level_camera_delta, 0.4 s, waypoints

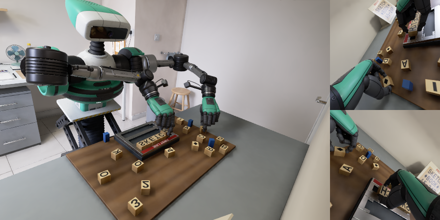R 39 370 630, 9 99 -12, 71 -15 -69, 13, tips 15 27 124, 15 66 126, 7 45 62, -10 43 56, -22 42 51. L 217 393 733, 1 100 -8, -2 8 100, 15, tips 15 -25 124, 15 -67 126, 6 -43 74, -10 -40 66, -22 -40 59. Base. Camera 429, 4 41 91, 99 -10 0

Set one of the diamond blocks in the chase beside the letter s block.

R503508498510500511487t500504499i500495499m500500500r500500500l500500500 L500500500500500500485t502483495i503516495m500500497r500500497l501500497 B500500500
